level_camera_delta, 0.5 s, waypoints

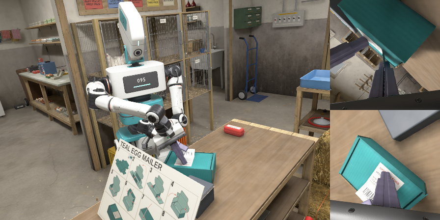R 23 573 902, 37 93 8, -91 37 -19, 0. L 38 564 990, 78 27 -56, 17 77 62, 0. Base. Camera 671, -4 34 94, 99 10 0

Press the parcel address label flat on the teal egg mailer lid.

R501506501500500500501 L500500500500500500511 B500500500
